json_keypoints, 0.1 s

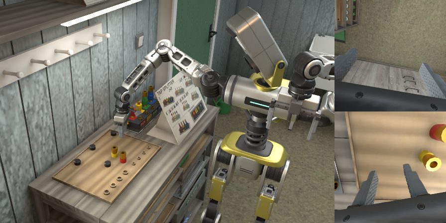R 160 -598 915, -1 0 -100, 97 26 -1, 46. L 381 135 1311, 0 0 -100, 0 100 0, 110. Base. Camera 1321 154 1857, -78 -35 -51, -44 90 6
{"right": {"points": [161.2, -597.9, 1034.7, 128.7, -606.2, 914.8, 192.2, -589.4, 914.5]}, "left": {"points": [381.1, 135.4, 1431.2, 381.2, 200.4, 1311.2, 381.3, 70.4, 1311.2]}, "base": [0.0, 0.0, 0.000]}

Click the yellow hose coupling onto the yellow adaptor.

{"right": {"points": [174.7, -592.3, 1031.3, 142.7, -600.7, 911.4, 206.2, -583.9, 911.3]}, "left": {"points": [380.6, 135.5, 1431.3, 380.7, 200.5, 1311.2, 380.8, 70.5, 1311.3]}, "base": [0.2, 0.0, 0.000]}
